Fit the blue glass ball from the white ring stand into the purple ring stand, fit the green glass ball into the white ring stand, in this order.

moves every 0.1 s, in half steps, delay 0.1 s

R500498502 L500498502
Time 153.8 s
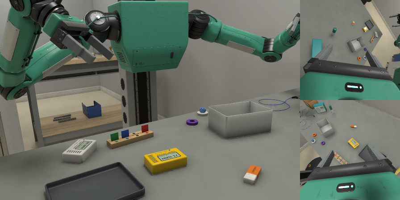C515 R470517401574565484481497402110e379539463 L627516464446559440416461537110e649532575

R505502507500498500500
R513506515500492502493
R527514531498484504500 L498498502
R544522547498478504494
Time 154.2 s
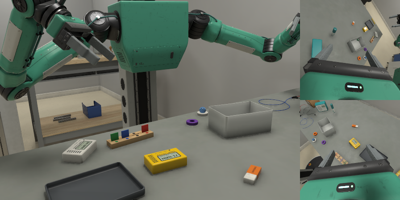C515 R472518403574566487485496401103e379540463 L627516464446559440416461537110e649532575

R558530560497472506500
R568536567497466508494
R571538572497462508500
R571538572497462508494e555526477
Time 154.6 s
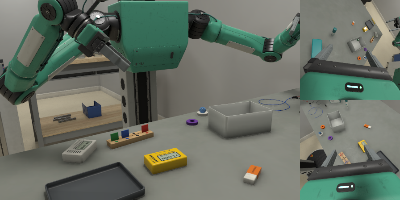C515 R485526416572569501508494400091e385543460 L627516464446559440416461537110e649532575

R569538571497464508500e561526476
R569538573497464508494e563524476
R569538573497462508500e565522476
R567538571497462508494e571520477
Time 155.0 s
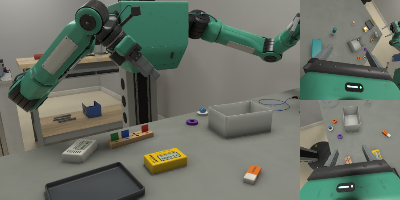C515 R500534431565574519535493406079e396548455 L627516463446559440416461537110e649532575

R567536569497464508500e572520479
R567538569497464508494e576518482
R565538571495464508500e580516484
R565538571497464508494
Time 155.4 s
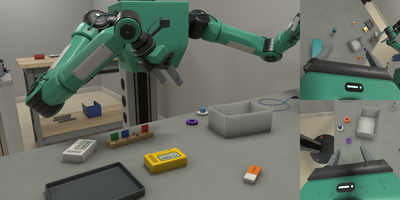C515 R515543445553578534559494420067e411552451 L627516464446559440416461537110e649532575

R565536569497464508500
R565538569497462508494e573488477 L498498502
R564540567495464508500e572486479
R562544567495466508497
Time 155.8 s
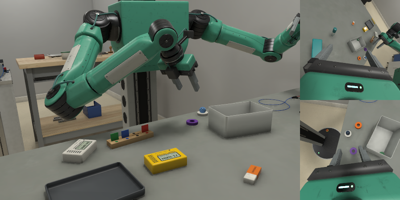C515 R530551460537582544579497439055e428554447 L627516464446559440416461537110e649532575

R556548562497470506500
R545552555500478504500
R528546539500488502500
R512534523
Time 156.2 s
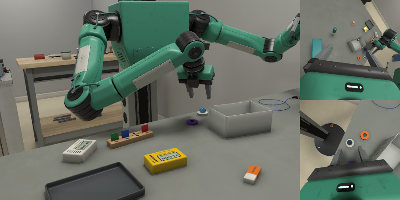C515 R542562472524584549590500456052e443555447 L627516464446559440416461537110e649532575

R503520512498498500500
hold
hold
hold
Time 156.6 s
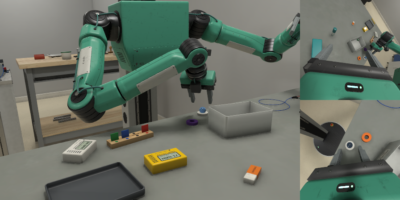C515 R543566474523584549590500457052e445557449 L627516464446559440416461537110e649532575

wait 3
R496496502
hold
hold
R498500502500500500497
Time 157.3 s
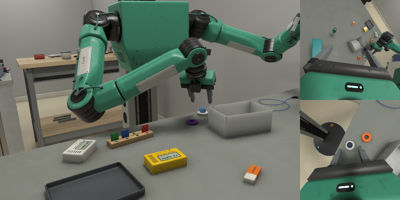C515 R543566474523584549590500457052e445557449 L627516464446559440416461537110e649532575

R499508506
R503518512500500500494
R506532521
R507542527
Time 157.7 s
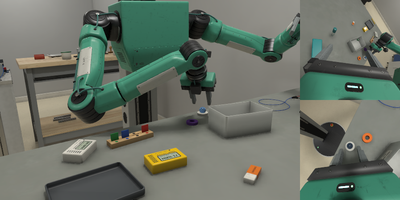C515 R543569476523584549590500457045e445558450 L627516464446559440416461537110e649532575

R506536525
R502524516
R501516510
R499508506500500498497
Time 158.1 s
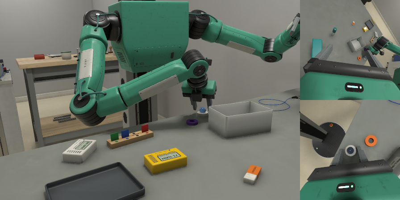C515 R545576480523584549590500457045e445562452 L627516464446559440416461537110e649532575

R500502504
hold
hold
R498498500500500500460
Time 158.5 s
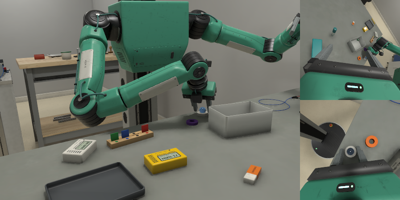C515 R545577481524584549590500457042e445562453 L627516464446559440416461537110e649532575

R498498500500500500460
R498498500500500500476
hold
hold
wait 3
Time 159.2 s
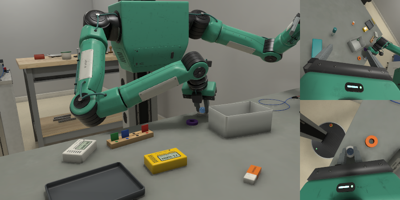C515 R545577481523584549590500457022e445562453 L627516464446559440416461537110e649532575

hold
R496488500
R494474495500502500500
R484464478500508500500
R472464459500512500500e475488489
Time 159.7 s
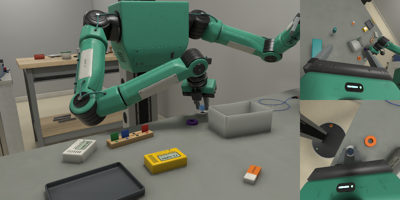C515 R545573480524584549590500456022e445561452 L627516464446559440416461537110e649532575

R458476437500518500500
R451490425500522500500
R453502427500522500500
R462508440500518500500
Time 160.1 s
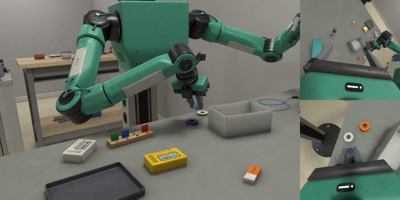C515 R536569466531584545583500444022e435559450 L627516464446559440416461537110e649532575

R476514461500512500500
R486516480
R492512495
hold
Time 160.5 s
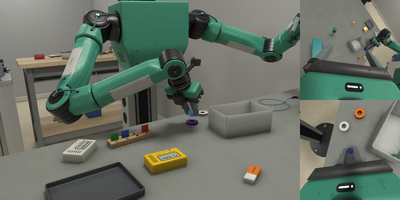C515 R531573458534584542578500438022e427558451 L627516464446559440416461537110e649532575

hold
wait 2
R500506500
R500512498
R500514500
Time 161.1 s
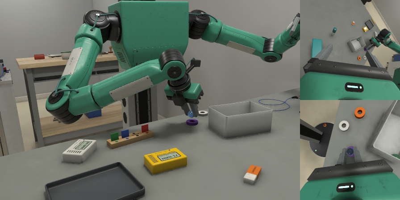C515 R532573458534584542578500438022e427558451 L627516464446559440416461537110e649532575

R500512500
R498510500
R498506500
hold
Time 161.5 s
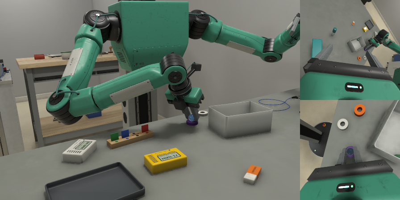C515 R532576458534584543578500438022e427559452 L627516464446559440416461537110e649532575

hold
hold
R498498502500502500522
hold
R498498500500500500500
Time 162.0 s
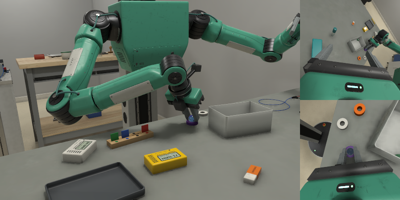C515 R532577458534584542578500438026e427559452 L627516464446559440416461537110e649532575

hold
R496492500
R494480499
R495460493
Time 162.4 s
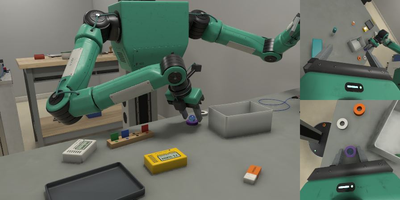C515 R532576458534584542578500438044e427559452 L627516464446559440416461537110e649532575

R495440487498502502500
R502434480491506507491e527470475
R517446470483512512500
R530464463478516518485
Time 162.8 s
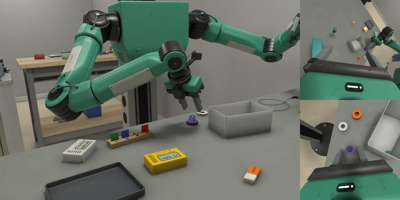C515 R532566455533586539577500436043e429554448 L627516464446559440416461537110e649532575

R534478461476516520500e556450465
R534488461474516519493e550438463
R534490461474518519500e548432465
R532490461474518519493e550426467
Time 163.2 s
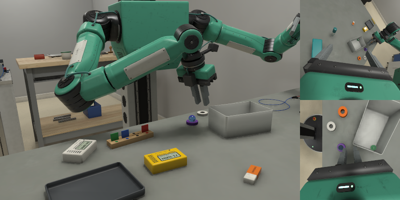C515 R539560447523595521569499428021e440544440 L627516464446559440416461537110e649532575

R532488463474518519500e553424471
R532488463474518519494e557424478
R534488463474518519500e560424484
R530490465476516518494e561438492
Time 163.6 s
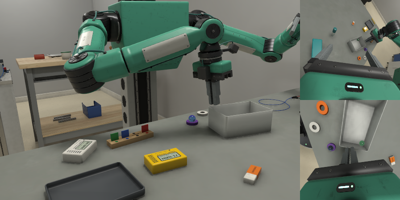C515 R546559439510600500559494419006e451528434 L627516464446559440416461537110e649532575

R525496468478514516500e553450497
R517508476485510511500e540466500
R510516485491506505500
R501516494496504502500
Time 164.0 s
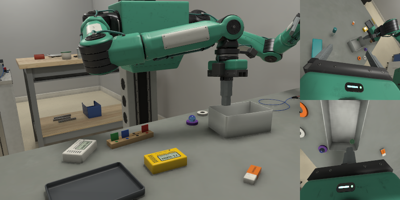C515 R552558432497599485551489415000e462516433 L627516464446559440416461537110e649532575

R498508500
hold
hold
hold
R498510498
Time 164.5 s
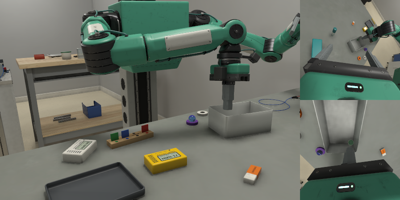C515 R553561431496598483550487414000e463517433 L627516464446559440416461537110e649532575

R496526496
R497544492
R497552490
R497544492
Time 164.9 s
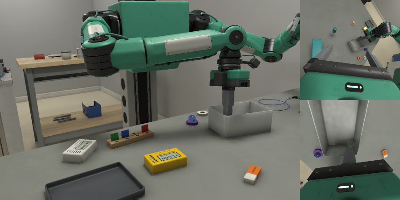C515 R553566430496599483550488414000e463519434 L627516464446559440416461537110e649532575

R498530496
R498516496
R500510502
R506506517
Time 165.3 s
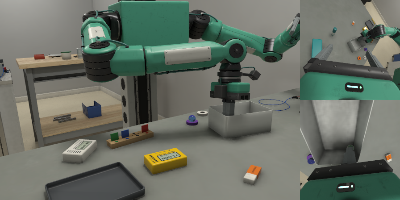C515 R553574428496598483550488414000e462523434 L627516464446559440416461537110e649532575

R517504534
R520502542
R520498540500500500521
R512488525
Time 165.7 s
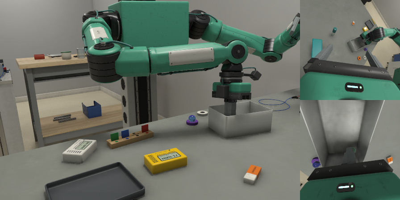C515 R556575434496598483550487414000e466523436 L627516464446559440416461537110e649532575

R503480510500500500530
R500476502
R500478502
hold
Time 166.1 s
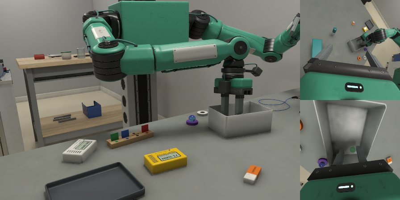C515 R558572437496598483550488414040e468522436 L627516464446559440416461537110e649532575

R498494502
hold
hold
hold
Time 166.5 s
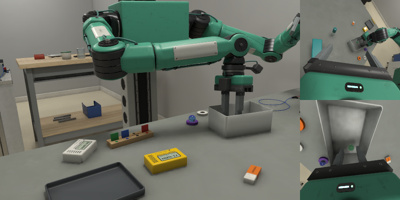C515 R558570437496598483550488414040e468521436 L627516464446559440416461537110e649532575

R496512496
R495524491
R493532491
R495530491
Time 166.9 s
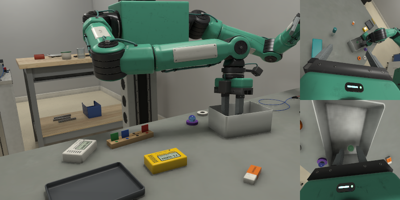C515 R558573436496598483550488414040e468523436 L627516464446559440416461537110e649532575

R497522494
R496512498
hold
hold
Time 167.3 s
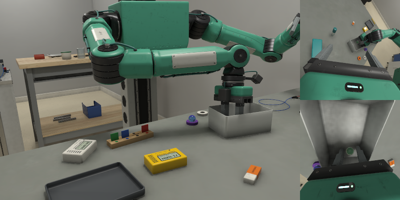C515 R558578435496598483550488414040e467525436 L627516464446559440416461537110e649532575

R498498502500500500460
hold
hold
hold
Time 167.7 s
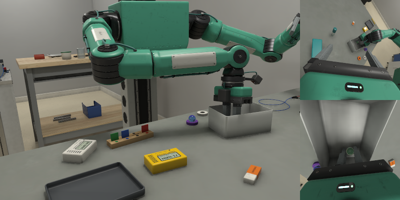C515 R557578435495598483550488414023e467525436 L627516464446559440416461537110e649532575

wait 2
R498484502
R500468502
R500444504
R499424510
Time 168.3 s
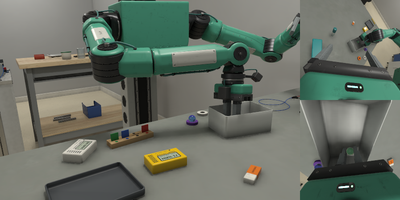C515 R558575435495598483550488414022e467523436 L627516464446559440416461537110e649532575

R496408518504496498500
R493410529509490495500e491446487
R488444543515484489500e477468488
R484480555522480486500
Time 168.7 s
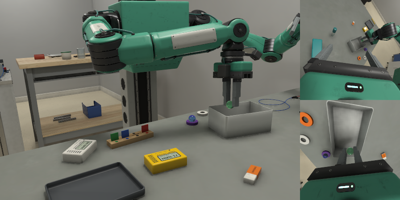C515 R557558439498599486553489416022e467514434 L627516464446559440416461537110e649532575

R482504562525476486500
R482508562526474485500
R480510562526476485500
R480510562526476485500
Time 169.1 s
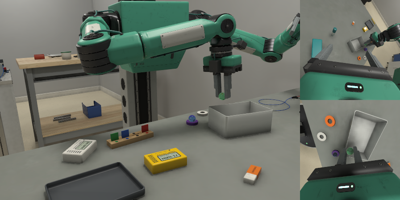C515 R554556451510600503566496425022e459518433 L627516464446559440416461537110e649532575

R480508562524476484500
R480508562524476484500
R480508562526476485500
R480510562526476485500
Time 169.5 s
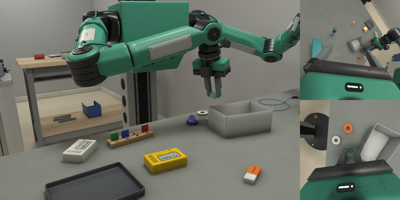C515 R550559464519596522578499437022e451526434 L627516464446559440416461537110e649532575

R478512562524476484500
R478518560523476486500
R483538547519480490500
R489558529513488493500
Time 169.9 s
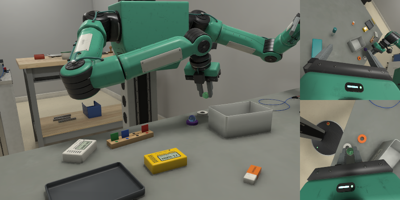C515 R546562477523588542588500452022e445536437 L627516464446559440416461537110e649532575

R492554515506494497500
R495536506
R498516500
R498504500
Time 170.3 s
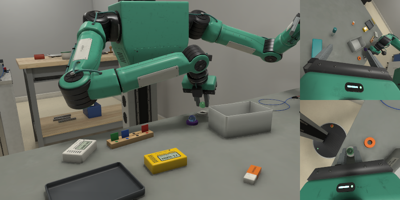C515 R545572481523584549591500457022e442543440 L627516464446559440416461537110e649532575

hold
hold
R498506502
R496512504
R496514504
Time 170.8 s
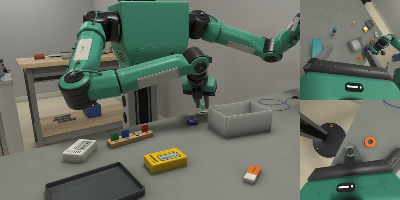C515 R545574481523584549590500457022e442543440 L627516464446559440416461537110e649532575

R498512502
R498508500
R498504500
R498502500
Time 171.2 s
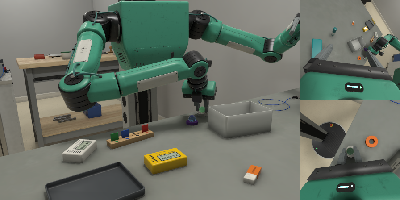C515 R545576481523584549590500457022e442545441 L627516464446559440416461537110e649532575

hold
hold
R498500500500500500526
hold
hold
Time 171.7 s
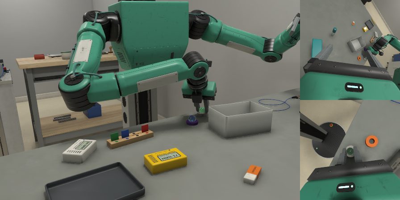C515 R545577481523584549590500457026e442545441 L627516464446559440416461537110e649532575

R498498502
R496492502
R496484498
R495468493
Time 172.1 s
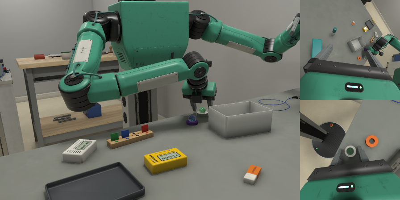C515 R545577481523584549590500457048e441545441 L627516464446559440416461537110e649532575

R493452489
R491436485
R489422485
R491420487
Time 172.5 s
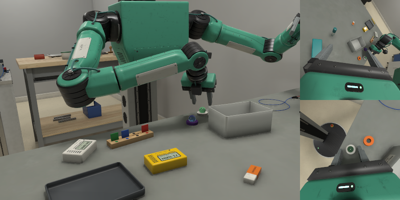C515 R544567478523584549590500457048e441540439 L627516464446559440416461537110e649532575

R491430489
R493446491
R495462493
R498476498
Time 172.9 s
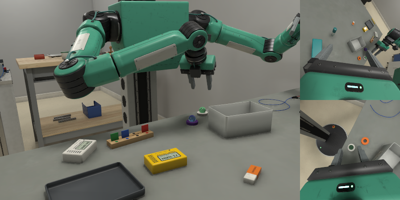C515 R542553476523584549590500457048e442533435 L627516464446559440416461537110e649532575

hold
hold
hold
hold
hold
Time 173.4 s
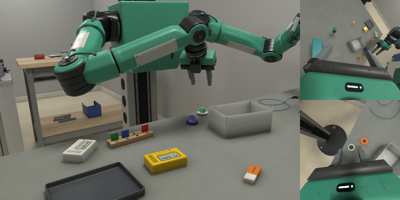C515 R543550475523584549591500457048e442532435 L627516464446559440416461537110e649532575

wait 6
R496498500
hold
hold
hold
hold
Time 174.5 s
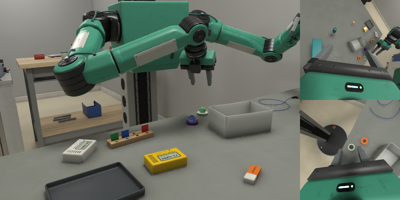C515 R542550475523584549591500457048e442532435 L627516464446559440416461537110e649532575

hold
hold
hold
hold
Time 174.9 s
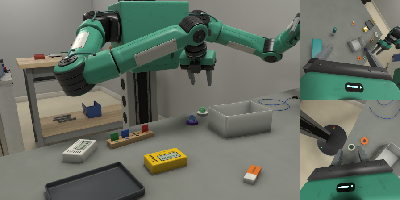C515 R542550475523584549591500457048e442532435 L627516464446559440416461537110e649532575

done
